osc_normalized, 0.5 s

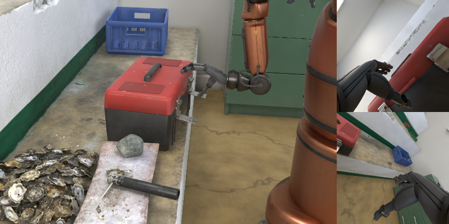R 399 -162 395, 0 0 -100, 100 0 0, 81, tips 13 -10 103, 18 89 104, 3 90 105, -11 90 102. L 471 276 164, 60 56 -58, -43 -39 -82, 81, tips 13 11 103, 17 -89 104, 3 -89 105, -10 -90 103. Camera -572 1277 667, 70 -60 -39, -64 -76 3

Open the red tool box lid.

[0.000, 0.000, 0.000, 0.000, 0.000, 0.000, -1.00, 0.000, 0.000, 0.000, 0.000, 0.000, 0.000, 0.000, 0.000, 0.000, 0.000, 0.000, 0.000, 0.052, 0.000, -0.002, 0.048, -0.056, 0.019, -1.00, 0.000, 0.000, 0.000, 0.000, 0.000, 0.000, 0.000, 0.000, 0.000, 0.000, 0.000, 0.000]
